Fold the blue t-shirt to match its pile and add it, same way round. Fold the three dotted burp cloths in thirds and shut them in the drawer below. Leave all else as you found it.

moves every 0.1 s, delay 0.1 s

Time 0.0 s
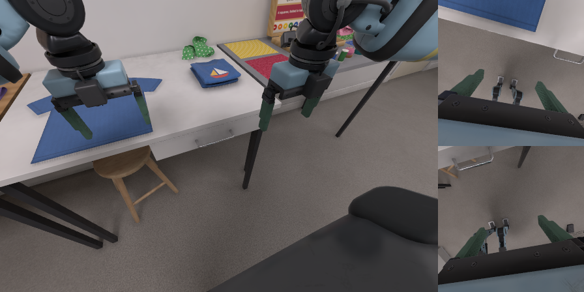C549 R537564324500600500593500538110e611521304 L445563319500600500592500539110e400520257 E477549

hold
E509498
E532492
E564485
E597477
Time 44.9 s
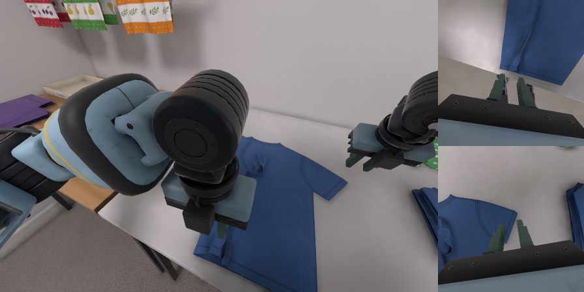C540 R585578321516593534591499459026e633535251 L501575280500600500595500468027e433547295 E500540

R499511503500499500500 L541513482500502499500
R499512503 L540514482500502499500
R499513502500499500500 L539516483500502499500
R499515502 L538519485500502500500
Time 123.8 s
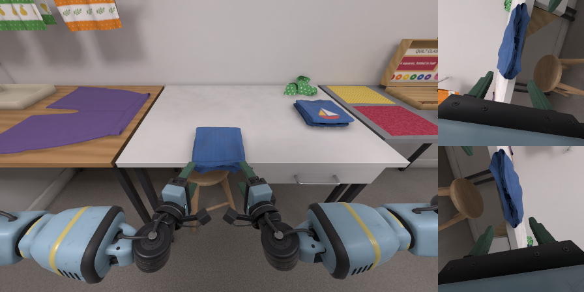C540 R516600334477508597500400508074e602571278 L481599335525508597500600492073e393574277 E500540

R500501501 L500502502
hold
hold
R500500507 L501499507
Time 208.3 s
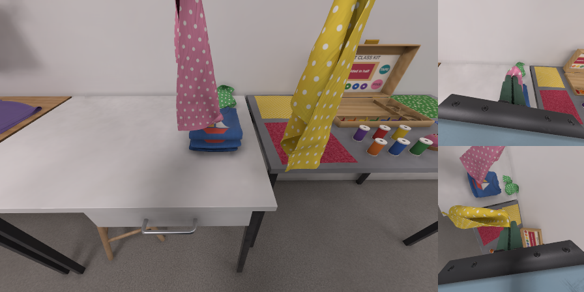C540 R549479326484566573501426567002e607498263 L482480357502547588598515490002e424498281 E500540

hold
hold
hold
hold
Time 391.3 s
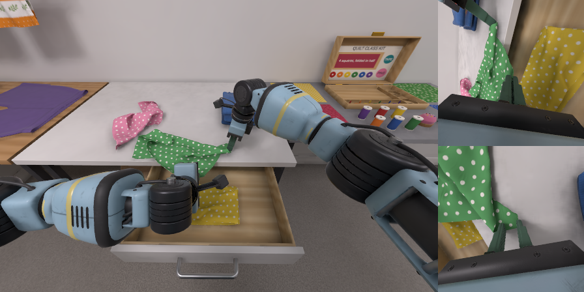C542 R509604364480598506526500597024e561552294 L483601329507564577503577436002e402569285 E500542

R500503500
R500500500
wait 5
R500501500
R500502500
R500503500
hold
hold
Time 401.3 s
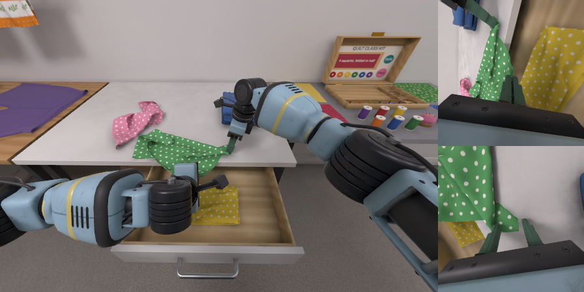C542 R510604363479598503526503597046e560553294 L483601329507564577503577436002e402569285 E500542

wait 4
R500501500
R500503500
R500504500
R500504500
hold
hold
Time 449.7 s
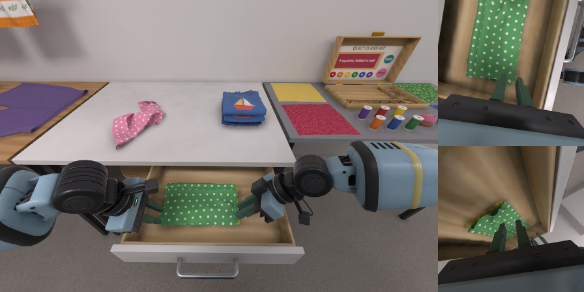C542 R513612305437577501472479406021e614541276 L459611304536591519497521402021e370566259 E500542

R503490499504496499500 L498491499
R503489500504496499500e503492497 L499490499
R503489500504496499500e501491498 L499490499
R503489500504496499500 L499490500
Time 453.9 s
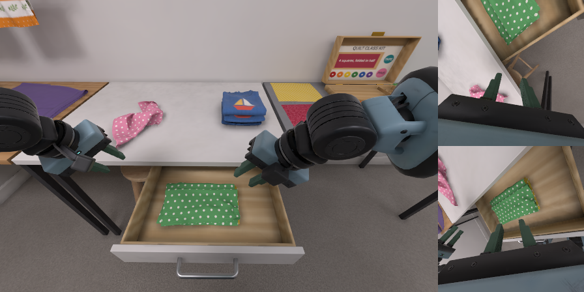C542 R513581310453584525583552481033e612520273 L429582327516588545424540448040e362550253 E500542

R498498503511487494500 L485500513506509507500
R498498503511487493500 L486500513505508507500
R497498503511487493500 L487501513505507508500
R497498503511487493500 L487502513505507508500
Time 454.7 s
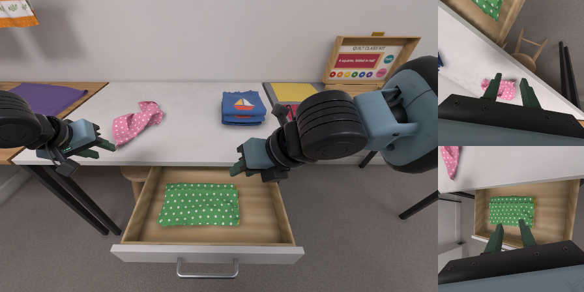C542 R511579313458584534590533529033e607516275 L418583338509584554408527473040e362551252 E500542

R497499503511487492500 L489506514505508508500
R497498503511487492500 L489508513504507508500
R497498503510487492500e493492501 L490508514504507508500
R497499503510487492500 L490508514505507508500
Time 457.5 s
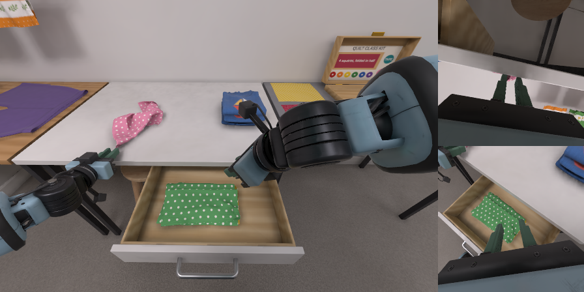C542 R508578316463580547567488573033e601511277 L407600359502522598400500502018e362570244 E500542

L500500501501500501500
hold
L500500500
hold
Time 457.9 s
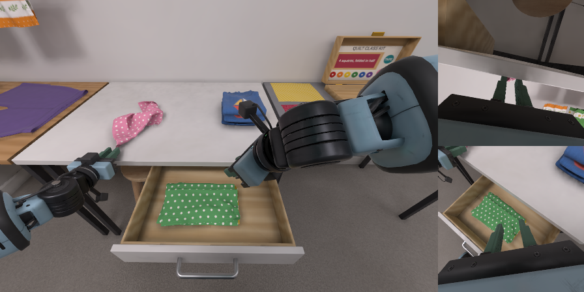C542 R508578316463580547567488573033e601511277 L407601359502521598400500502018e362570244 E500542

L500501502
L500501505
L500501506
L500501506
L501501505
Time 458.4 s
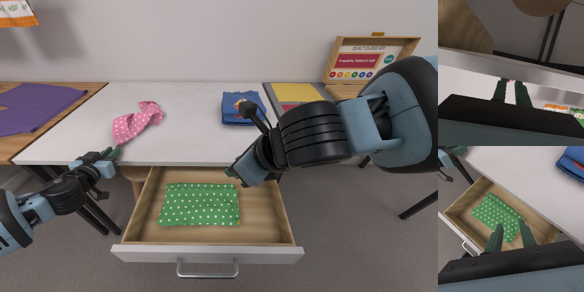C542 R508578316463580547567488573033e601511277 L407601361502521598400500502018e363571246 E500542

L501501505
L500501506
L500500506500499499500
L500500505
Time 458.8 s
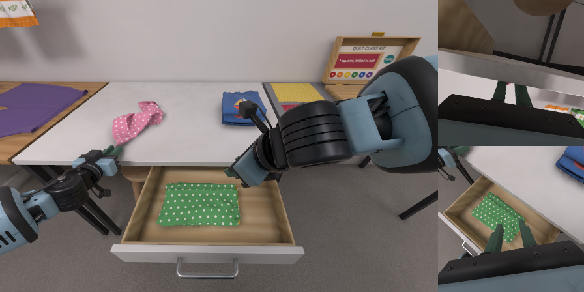C542 R508578316463580547567488573033e601511277 L407601364502521598400500502018e365572248 E500542

L500500505500500500500
L500500506
L500500506
L500500505
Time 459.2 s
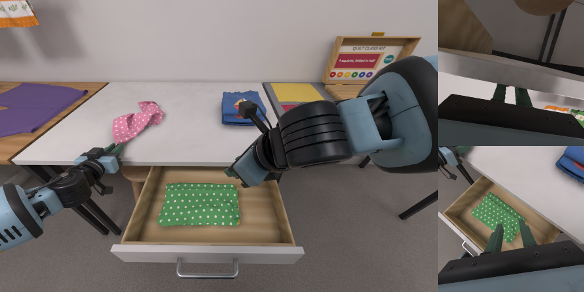C542 R508578316463580547567488573033e601511277 L407601366502521598400500502018e366572249 E500542

L500500503
hold
hold
L500500500500500500492
hold
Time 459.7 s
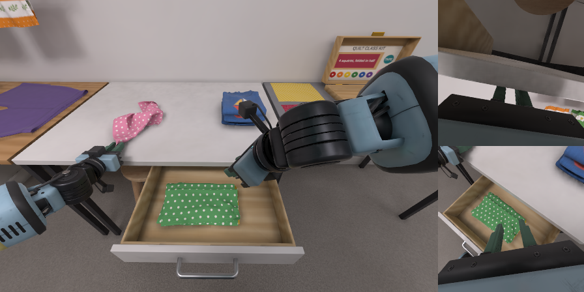C542 R508578316463580547567488573033e601511277 L407601367502521598400500502018e366572250 E500542

L500500500500500500492
L500500500500500500496
hold
L500501500500500500497
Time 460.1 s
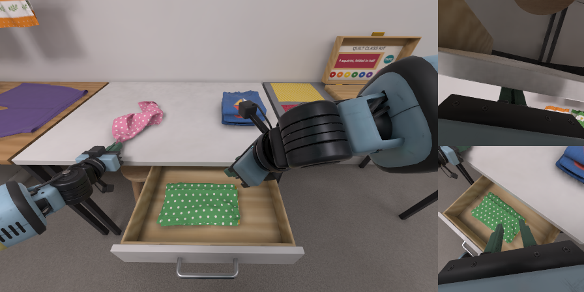C542 R508578316463580547567488573033e601511277 L407601367502521598400500502003e366572250 E500542

hold
hold
L500500500
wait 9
L500498500499500499500
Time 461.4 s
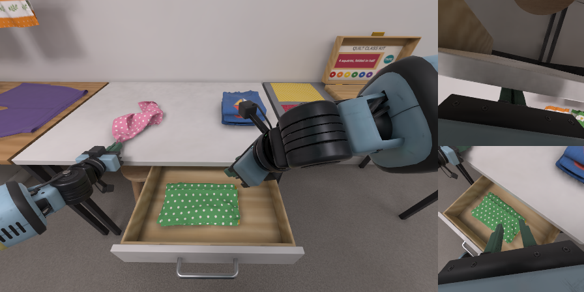C542 R508578316463580547567488573033e601511277 L407602367502521598400500502003e366573250 E500542

L500495500498499499500
L500491499496499497500
L500486499494499495500
L500482499493498494500
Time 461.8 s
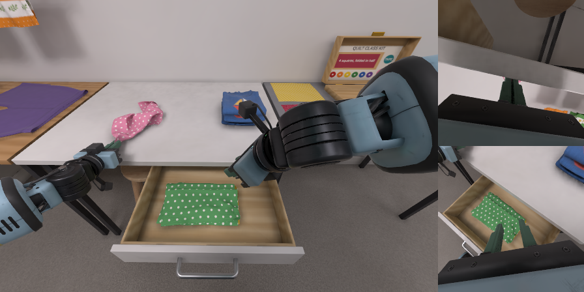C542 R508578316463580547567488573033e601511277 L407598367502526597400505500003e365569250 E500542

L499480499491497494500
L500478499490498493500
L500479498490498492500
L500480497491496491500
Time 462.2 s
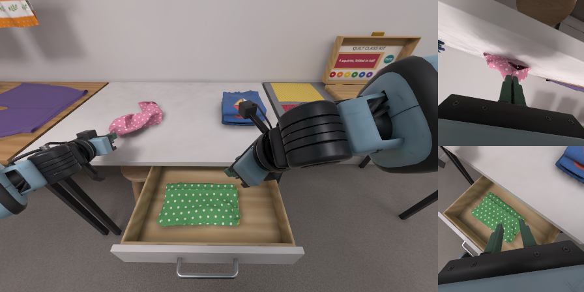C542 R508578316463580547567488573033e601511277 L407588366502539592401515495003e363561252 E500542

L501481497492495491500
L502481497492495491500
L503482497492495490500
L503483497493495490500
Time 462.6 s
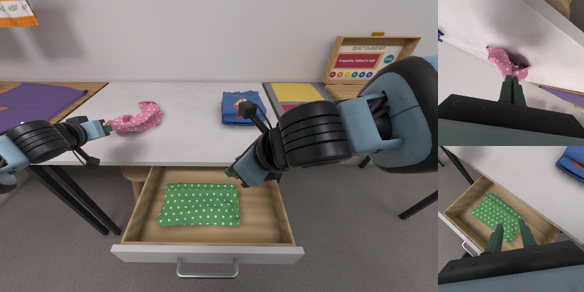C542 R508578316463580547567488573033e601511277 L408580365501550586405527486003e363556254 E500542

L504483496493495491500
L505483496492495491500
L506484495492495491500
L506485495493494491500
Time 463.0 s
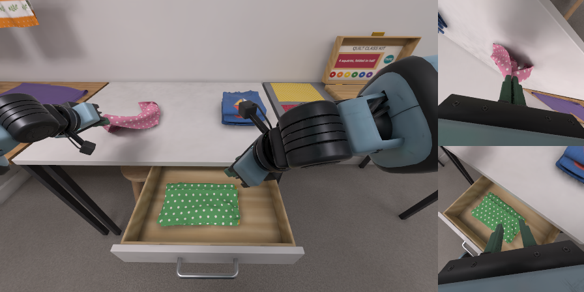C542 R508578316463580547567488573033e601511277 L410573363503560580411538475003e364553256 E500542

L506484495493494491500e503490507
L506485495492495491500
L507485495492495491500
L507485495493495491500
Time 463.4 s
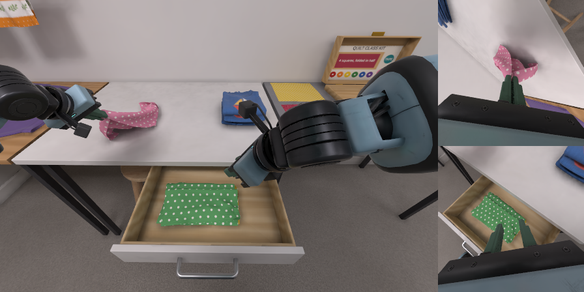C542 R508578316463580547567488573033e601511277 L413566360506568573419546463003e366549260 E500542

L507486494493495491500
L507486494493494491500
L507486494493493491500
L507486494493493492500
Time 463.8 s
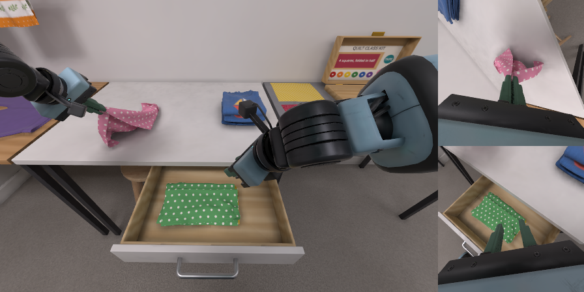C542 R508577316463580547567488573033e601511277 L416560358509574567428551453003e368547262 E500542

L507485494494492493500
L508486494494491493500
L508487494494491494500
L509487493494491494500
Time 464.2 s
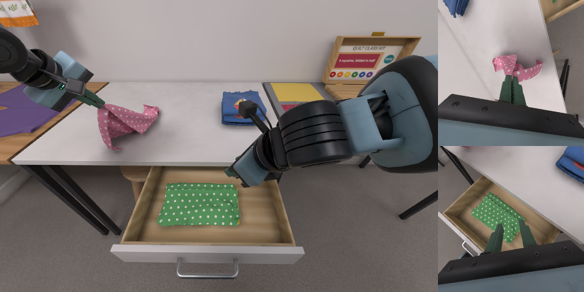C542 R508578316463580547567488573033e601511277 L420553355509580560443553438003e371543267 E500542

L509486493494491493500
L510487493493491493500
L511488492493491493500
L512488492494491493500
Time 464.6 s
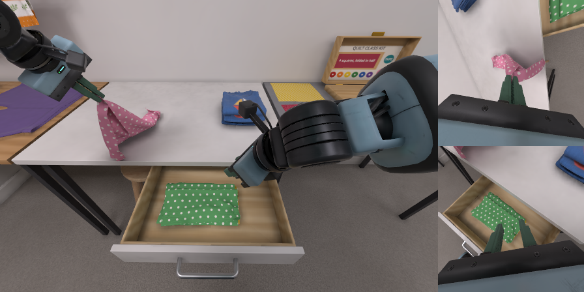C542 R508578316463580547567488573033e601511277 L424548351510584553458552425003e375540271 E500542

L511487492494491493500
L512488492494491493500
L512488492494491494500
L513488491494491494500e508489506
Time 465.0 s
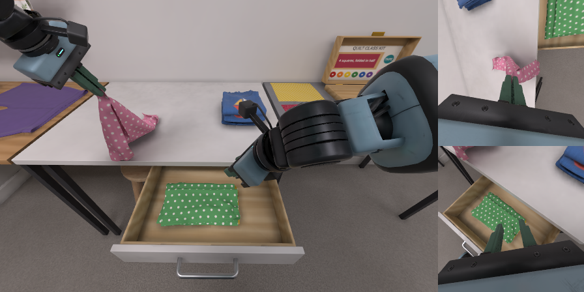C542 R508578316463580547567488573033e601511277 L429542348512588546474548416003e379536274 E500542

L513488491494491493500
R499500500 L513489491494491493500
L513491491493492493500
L512491493495493494500
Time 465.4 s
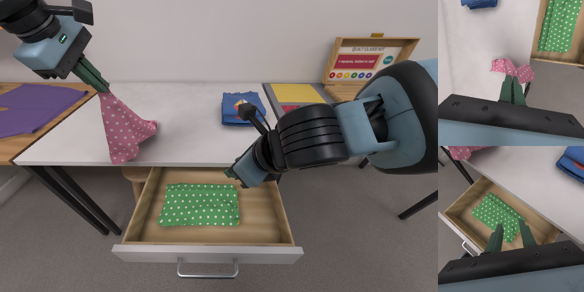C542 R507579316463580547567488573033e601512278 L435538344516591539490541409003e382534277 E500542

L509493494496494496500
L506496496497496497500
L504498497
L501499499499499499500
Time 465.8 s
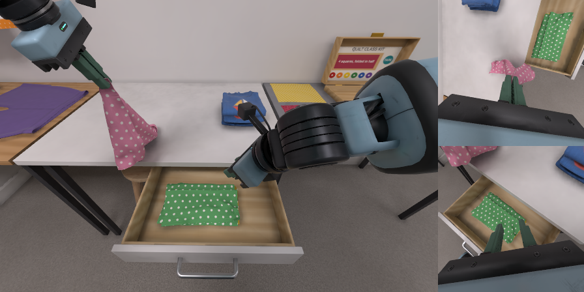C542 R507579316463580547567488573033e601512278 L438536342518591536498537407003e384533278 E500542

hold
hold
hold
hold
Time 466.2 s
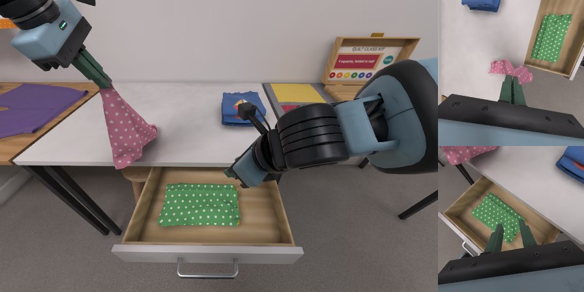C542 R507579316463580547567488573033e601512278 L438536342518591536498537407003e384533278 E500542

hold
hold
hold
hold
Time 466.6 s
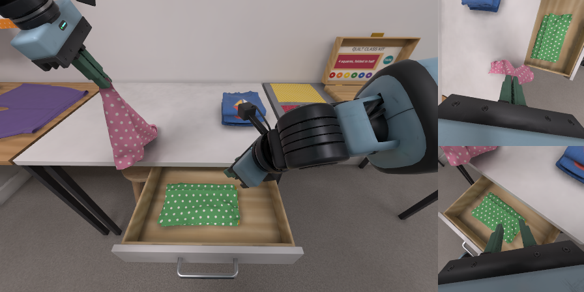C542 R507579316463580547567488573033e601512278 L438536342518591536498537407003e384533278 E500542

hold
hold
hold
hold
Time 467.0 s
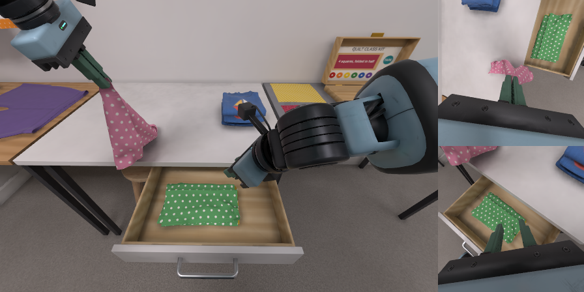C542 R507579316463580547567488573033e601512278 L438536342518591536498537407003e384533278 E500542

hold
hold
hold
hold
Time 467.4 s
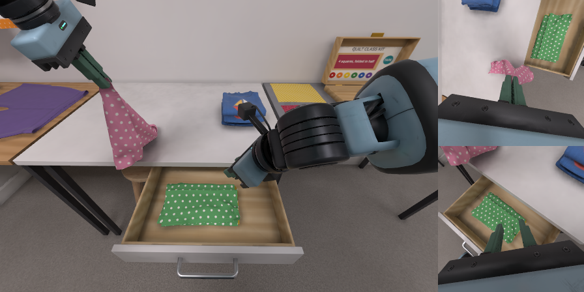C542 R507579316463580547567488573033e601512278 L438536342518591536498537407003e384533278 E500542

hold
hold
hold
hold
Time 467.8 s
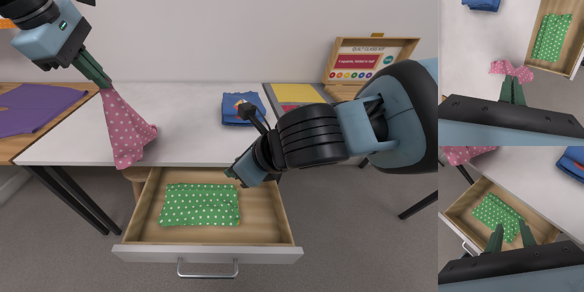C542 R507579316463580547567488573033e601512278 L438536342518591536498537407003e384533278 E500542

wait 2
L499500500501501501500
L498501500
L496502501501502501500
L494502501501504502500
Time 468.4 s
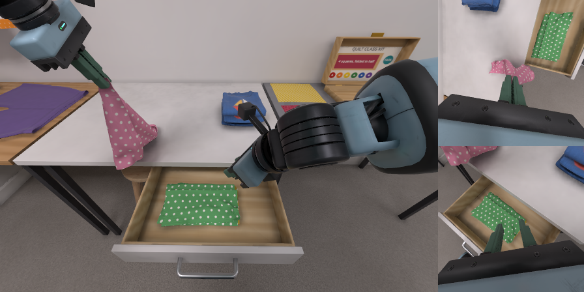C542 R507579316463580547567488573033e601512278 L437536342518591537497538408003e383533278 E500542

L491503501502505503500
L490504501502506504500
L489504502502507504500
L488505502502507504500
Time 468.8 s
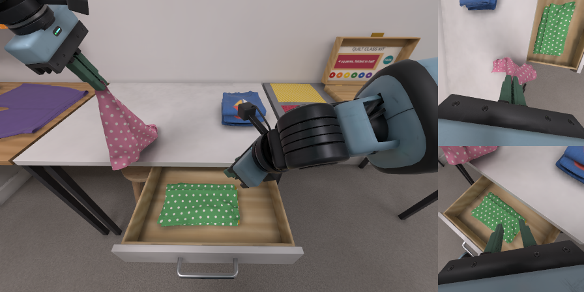C542 R507579316463580547567488573033e601512278 L434538342517591538489540409003e382534277 E500542

L487506502503507504500
L487506502503507504500
L488506502502506504500
L488507502502506505500
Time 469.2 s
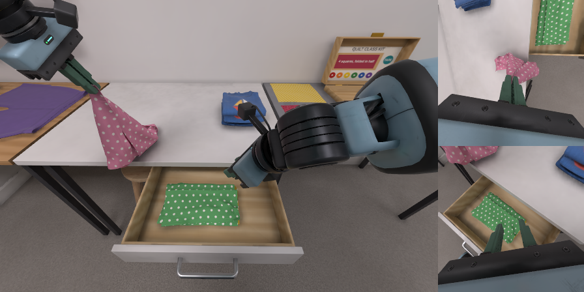C542 R507579316463580547567488573033e601512278 L428540344515590540475543413003e378536274 E500542

L487508502502507505500
L487508502502507505500
L487508502502507505500
L487509502502507505500
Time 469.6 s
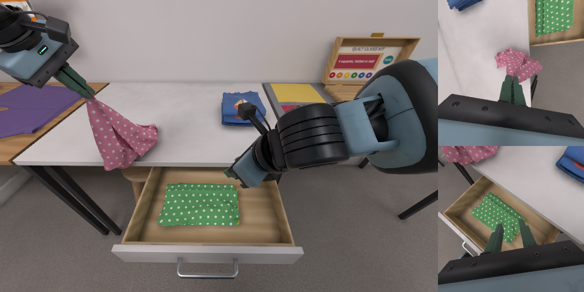C542 R507579316463580547567488573033e601512278 L422544345512590542463543418003e375538271 E500542

L487509502502506504500
L487509502502506504500
L490508502502505504500
L492507501501504503500
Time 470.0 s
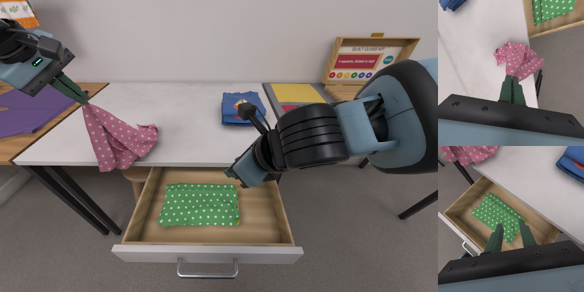C542 R507579316463580547567488573033e601512278 L417548346511589543453543423003e372540268 E500542

L494505501501503502500
L496503501501502502500
L498501500500501501500
hold
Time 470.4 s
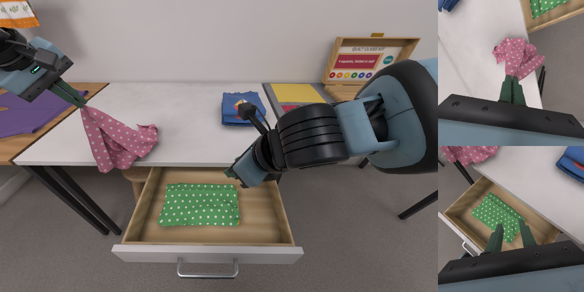C542 R507579316463580547567488573033e601512278 L414550346509589544448542426003e371541267 E500542

L500500500
hold
hold
hold
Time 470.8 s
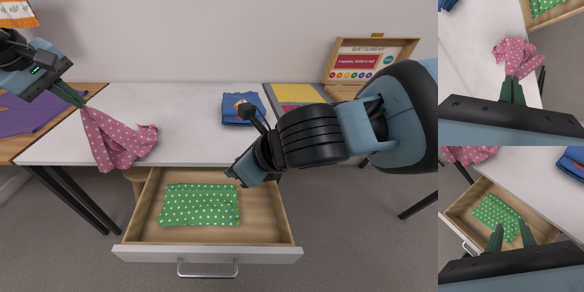C542 R507579316463580547567488573033e601512278 L414550346509589544448542425003e371541267 E500542

hold
L499500500500501500500
L498501500500502501500
L495502500500503502500
L492503500501504502500
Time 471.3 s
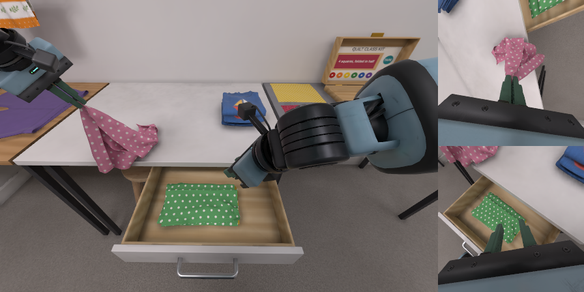C542 R507579316463580547567488573033e601512278 L414550346509589544447542426003e371541267 E500542

L489504500501506503500
L488505500500507503500
L487506501500508504500
L487506501501508504500
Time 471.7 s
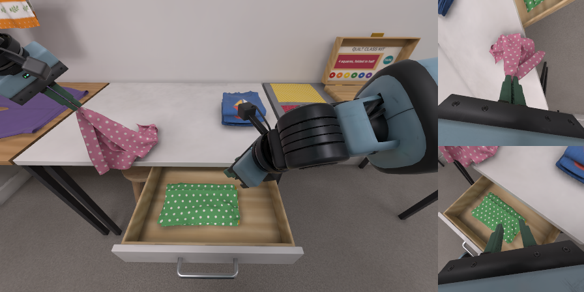C542 R507579316463580547567488573033e601512278 L410552346510589544440540431003e370541265 E500542

L487507501501508504500
L486507501501508504500
L486507500500508504500
L487506500500509503500
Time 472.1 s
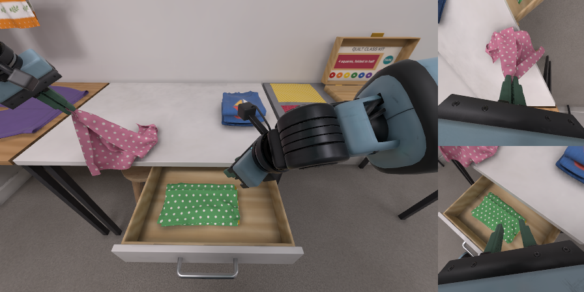C542 R507579316463580547567488573033e601512278 L403555347509589544428536441003e367543261 E500542

L487507501500509503500e496499495
L486507501500508503500e496498495
L487506501500508503500
L488506501500508503500
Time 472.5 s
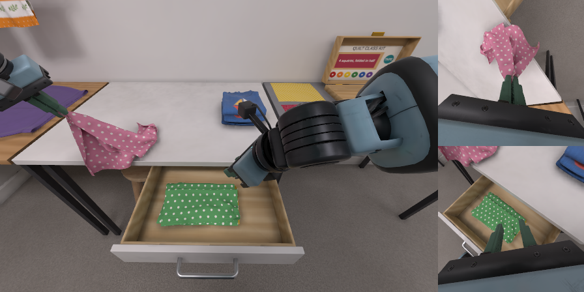C542 R507577316463580547567488573033e601511277 L397557347511590542419533451003e365542259 E500542

L489507501499506503500
L491506500499505502500
L494504500500504502500
L497502500
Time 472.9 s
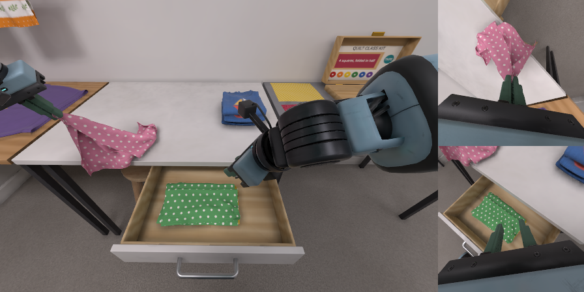C542 R507577316463580547567488573033e601511277 L392560347511591540414529458003e365543258 E500542

L499501500
L500500500500501500500
hold
hold
